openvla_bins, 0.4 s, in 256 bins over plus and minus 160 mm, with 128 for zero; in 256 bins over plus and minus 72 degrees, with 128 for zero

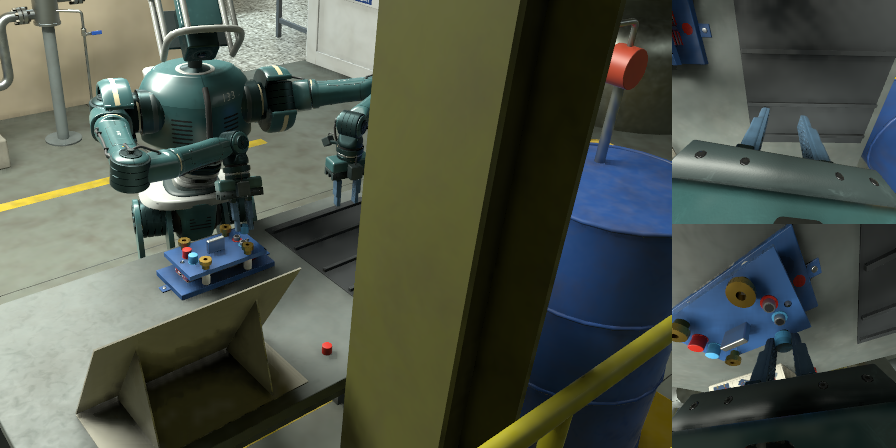R -232 5 1818, 11 99 12, 91 -15 38, 22. L 26 -64 1858, -6 86 51, 89 -19 42, 41. Base. Camera 1041, 6 -86 -50

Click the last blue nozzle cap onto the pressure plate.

126 144 137 128 128 127 25 128 128 128 128 128 128 94 128 128 128
